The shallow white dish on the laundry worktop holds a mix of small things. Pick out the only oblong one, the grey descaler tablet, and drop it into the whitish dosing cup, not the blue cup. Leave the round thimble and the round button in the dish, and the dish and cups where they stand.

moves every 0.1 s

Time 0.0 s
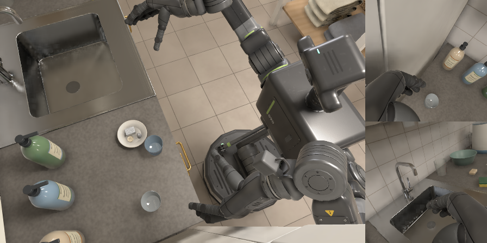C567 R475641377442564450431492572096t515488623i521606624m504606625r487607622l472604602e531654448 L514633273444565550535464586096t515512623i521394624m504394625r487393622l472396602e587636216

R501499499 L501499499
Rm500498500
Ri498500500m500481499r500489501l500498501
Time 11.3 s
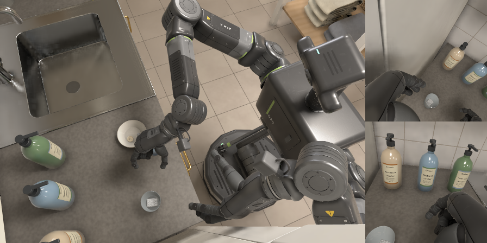C567 R479686294494588453400493499042t515507624i515586625m506544574r490540566l479539559e502643395 L514633272444565551535464586096t515512623i521394624m504394625r487393622l472396602e587636216

hold
R501499500
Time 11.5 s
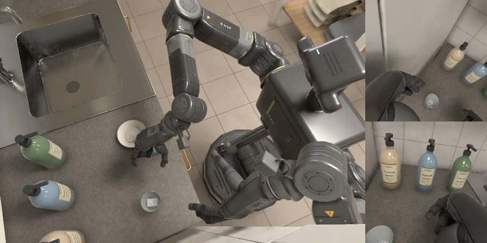C567 R479686294495588453400493498042t515507624i515586625m506544574r490540566l479539559e503643396 L514633272444565551535464586096t515512623i521394624m504394625r487393622l472396602e587636216

hold
hold
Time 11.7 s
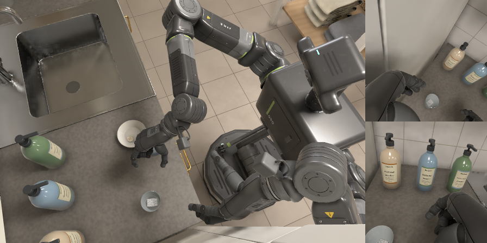C567 R479686294495588453400493498042t515507624i515586625m506544574r490540566l479539559e503643396 L514633272444565551535464586096t515512623i521394624m504394625r487393622l472396602e587636216

hold
hold
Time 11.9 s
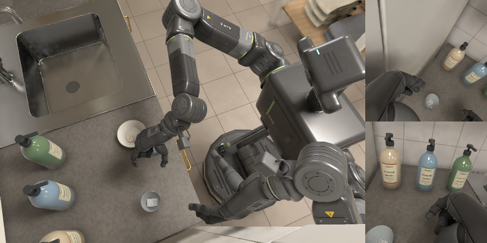C567 R479686294495588453400493498042t515507624i515586625m506544574r490540566l479539559e503643396 L514633272444565551535464586096t515512623i521394624m504394625r487393622l472396602e587636216

hold
hold
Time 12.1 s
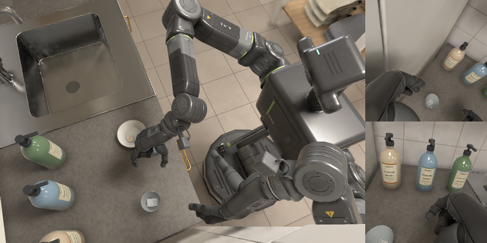C567 R479686294495588453400493498042t515507624i515586625m506544574r490540566l479539559e503643396 L514633272444565551535464586096t515512623i521394624m504394625r487393622l472396602e587636216

hold
hold
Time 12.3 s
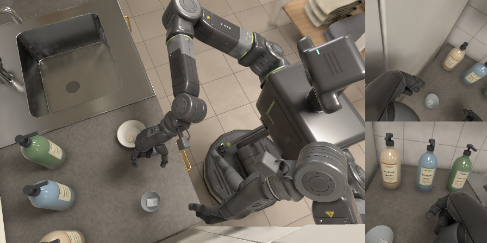C567 R479686294495588453400493498042t515507624i515586625m506544574r490540566l479539559e503643396 L514633272444565551535464586096t515512623i521394624m504394625r487393622l472396602e587636216

done
